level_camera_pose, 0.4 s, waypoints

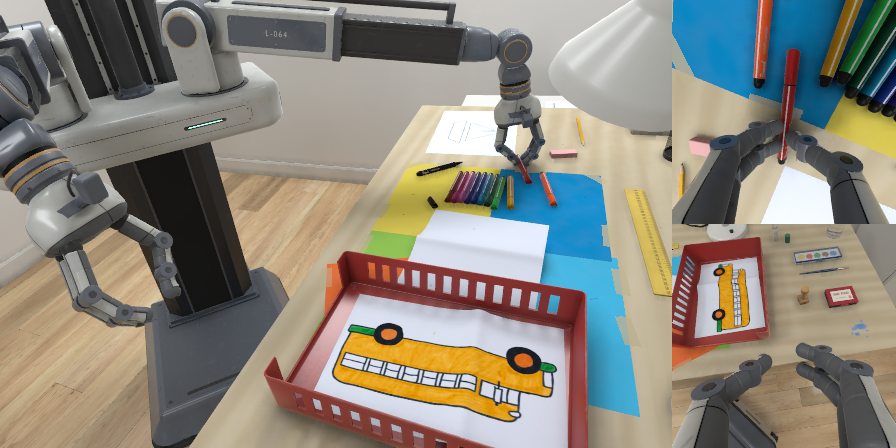R -234 303 356, 51 82 -28, -48 0 -88, 25, tips 0 -22 145, 12 21 147, -12 21 146. L 360 476 923, 16 99 -2, -98 16 9, 2, tips 0 10 145, 12 -9 146, -12 -9 146. Camera 496, -7 55 84, 99 12 0
R442576339551582472452500412025t500500500i500500500m500500500 L590619481516599498402516509002t500500500i500500500m500500500

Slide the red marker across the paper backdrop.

Ri500500499 L589619482517599498401517501000t500497499i500503499m500502499
